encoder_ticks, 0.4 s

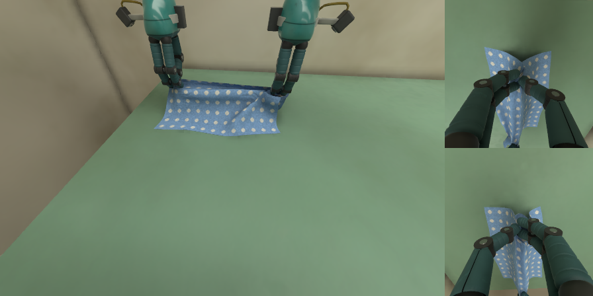R joints 89 32 -80 68 -90 80 55, 542 -73 84, 0 0 -100, -100 2 0, 0, tips 0 -6 146, 12 5 147, -12 5 147. L joints 88 44 -84 73 -87 77 45, 548 164 84, 0 0 -100, 100 -3 0, 0, tips 0 7 146, 12 -6 146, -12 -5 147. Torso joints 485. Base. Head 7 46. Camera 188 10 242, 69 8 -72, 12 -99 0
3058,2416,1136,2824,1018,2961,2672,0,0,-6,146,12,5,147,-12,5,147,3045,2552,1097,2882,1059,2923,2560,0,0,7,146,12,-6,146,-12,-5,147,485,0,0,2048,2127,2569

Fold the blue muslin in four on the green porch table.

3072,2421,1140,2831,1025,2977,2681,0,0,13,134,12,-10,139,-12,-11,139,3058,2562,1104,2894,1066,2938,2564,0,0,-7,139,12,3,142,-12,5,142,485,0,0,2048,2127,2569
